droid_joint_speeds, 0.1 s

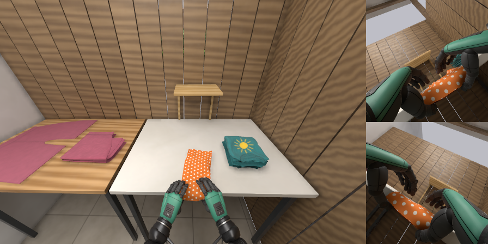R joints 22 36 -72 90 -106 -44 143, 456 -14 796, 74 45 -50, 43 25 87, 70, tips 15 5 124, 21 89 125, 4 89 126, -12 90 122, -27 88 109. L joints -1 32 -50 97 -110 -43 131, 435 63 798, 83 -24 -51, -49 15 -86, 52, tips 15 -13 124, 21 -80 126, 4 -81 126, -13 -81 122, -28 -83 109. Torso joints 291. Base. Camera 126 14 1369, 84 13 -52, 15 -99 -1

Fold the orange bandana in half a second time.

[-0.07, 0.08, 0.02, 0.16, 0.04, -0.01, -0.10, 0.27, 0.000, 0.000, 0.000, 0.000, 0.000, 0.000, 0.000, 0.000, 0.000, 0.000, 0.000, 0.000, 0.000, 0.000, 0.000, -0.03, 0.03, 0.03, 0.09, 0.04, 0.03, -0.06, 0.46, 0.000, 0.000, 0.000, 0.000, 0.000, 0.000, 0.000, 0.000, 0.000, 0.000, 0.000, 0.000, 0.000, 0.000, 0.000, 0.000, 0.000, 0.000, 0.00]
